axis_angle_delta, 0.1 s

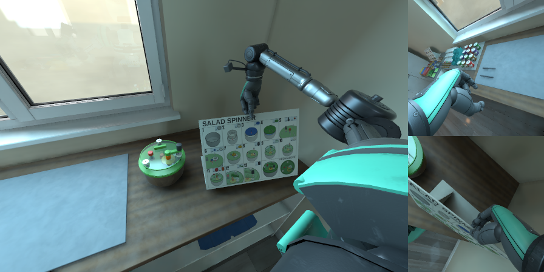R 413 -511 320, -63 15 -76, 69 -35 -64, 0, tips 18 42 124, 23 54 125, 5 54 124, -10 43 56, -22 42 51. L 389 428 352, 0 0 -100, -86 -51 1, 21, tips 15 -22 125, 15 -72 125, 7 -43 74, -10 -40 66, -22 -39 60. Base. Head -35 35. Camera 96 -51 611, 64 -47 -61, -57 -82 3

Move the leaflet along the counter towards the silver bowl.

right position: -0.3 -0.7 -0.3; rotation: 0.11 0.16 0.98 2.7; thumb: 0.0 3.1 -1.7; index: -0.4 -2.0 -1.0; middle: 0.0 -0.8 -0.4; ring: 0.0 0.0 0.0; little: 0.1 -0.1 0.1
left position: 0.0 0.0 0.0; gripper: 2.0; thumb: 0.0 0.0 0.0; index: 0.0 0.0 0.0; middle: 0.0 0.0 0.0; ring: 0.0 0.0 0.0; little: 0.0 0.0 0.0
base: 0.0 0.0 0.0
